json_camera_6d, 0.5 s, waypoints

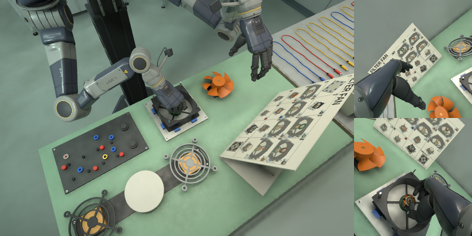R -7 -49 747, 5 40 92, 77 56 -29, 10, tips 18 29 106, 18 64 108, 7 44 74, -10 41 66, -22 39 60. L 210 -169 587, 0 47 88, -51 -76 40, 96, tips 15 12 123, 21 -106 124, 4 -106 125, -13 -107 122, -28 -104 102. Base. Camera 680, 0 -47 -88
{"right": {"position": [-0.007, -0.049, 0.747], "rotation": [0.631, -0.725, 0.276, 0.774, 0.564, -0.287], "gripper": 0.010, "thumb": [0.018, 0.029, 0.106], "index": [0.018, 0.064, 0.108], "middle": [0.007, 0.044, 0.074], "ring": [-0.010, 0.041, 0.066], "little": [-0.022, 0.039, 0.060]}, "left": {"position": [0.210, -0.169, 0.587], "rotation": [-0.860, 0.450, -0.240, -0.510, -0.760, 0.402], "gripper": 0.096, "thumb": [0.015, 0.012, 0.123], "index": [0.021, -0.106, 0.124], "middle": [0.004, -0.106, 0.125], "ring": [-0.013, -0.107, 0.122], "little": [-0.028, -0.104, 0.102]}, "base": [0.000, 0.000, 0.000]}

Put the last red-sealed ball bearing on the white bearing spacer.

{"right": {"position": [-0.050, -0.045, 0.710], "rotation": [0.591, -0.749, 0.299, 0.805, 0.527, -0.272], "gripper": 0.010, "thumb": [0.018, 0.029, 0.106], "index": [0.018, 0.065, 0.108], "middle": [0.007, 0.044, 0.073], "ring": [-0.010, 0.041, 0.065], "little": [-0.021, 0.039, 0.060]}, "left": {"position": [0.210, -0.169, 0.587], "rotation": [-0.860, 0.451, -0.239, -0.510, -0.760, 0.403], "gripper": 0.096, "thumb": [0.015, 0.012, 0.123], "index": [0.021, -0.106, 0.124], "middle": [0.004, -0.106, 0.125], "ring": [-0.013, -0.107, 0.122], "little": [-0.028, -0.104, 0.102]}, "base": [0.000, 0.000, 0.000]}
